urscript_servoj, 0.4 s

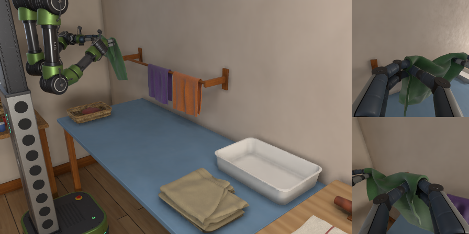R joints -21 -14 131 69 -56 34, 483 54 527, 85 53 -1, 53 -85 0, 0, tips 0 -7 146, 12 3 148, -12 5 147. L joints 38 -9 127 97 -103 29, 483 240 528, 89 -45 -1, -45 -89 0, 0, tips 0 4 141, 12 -6 144, -12 -6 144. Torso joints 837. Base. Camera -348 -1774 811, 54 75 -38, 81 -59 -3
servoj([-0.3669, -0.2477, 2.2942, 1.2085, -0.9792, 0.5922]) # right
rq_move(255) # right
set_thumb([0.000, -0.007, 0.146]) # right
set_index([0.012, 0.003, 0.148]) # right
set_middle([-0.012, 0.005, 0.147]) # right
servoj([0.6620, -0.1632, 2.2224, 1.6893, -1.8010, 0.5045]) # left
rq_move(255) # left
set_thumb([0.000, 0.004, 0.141]) # left
set_index([0.012, -0.006, 0.144]) # left
set_middle([-0.012, -0.006, 0.144]) # left
set_torso([0.837])
set_base([0.000, 0.000, 0.0000])

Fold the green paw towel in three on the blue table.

servoj([-0.3818, -0.3440, 2.4186, 1.1688, -0.9520, 0.6366]) # right
set_thumb([0.000, 0.023, 0.127]) # right
set_index([0.012, -0.022, 0.133]) # right
set_middle([-0.012, -0.019, 0.133]) # right
servoj([0.6995, -0.2399, 2.3421, 1.7235, -1.8286, 0.5526]) # left
set_thumb([0.000, -0.014, 0.130]) # left
set_index([0.012, 0.009, 0.137]) # left
set_middle([-0.012, 0.011, 0.136]) # left
